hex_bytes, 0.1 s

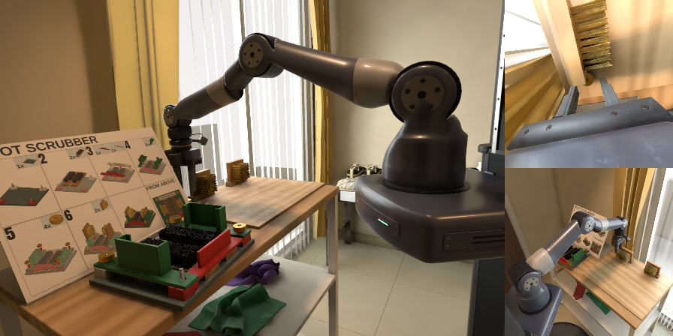R -224 247 963, 2 100 0, 89 -1 -46, 42. Base. Camera 314, -1 20 98, 100 6 0

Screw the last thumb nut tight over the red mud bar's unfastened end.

8067F78028027EC7F69D6800800800
